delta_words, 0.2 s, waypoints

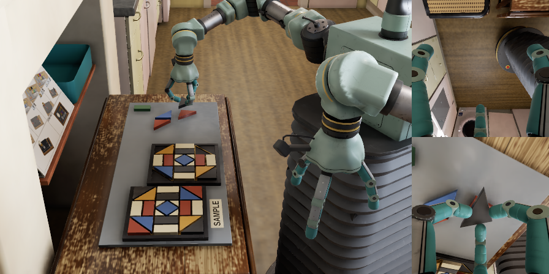R -65 793 1537, 0 100 0, 100 0 -9, 28, tips 0 -22 133, 19 11 132, -19 11 132. L 218 547 680, 0 100 0, -51 0 86, 142, tips 0 82 147, 71 -41 147, -71 -41 147. Base. Camera 1600, 1 52 85, 100 -1 0

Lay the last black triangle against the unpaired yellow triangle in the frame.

R left 20 near 70 ccw 40 close 15t500502498i496497498m504497498 L right 0 tipaway 0 B500500500
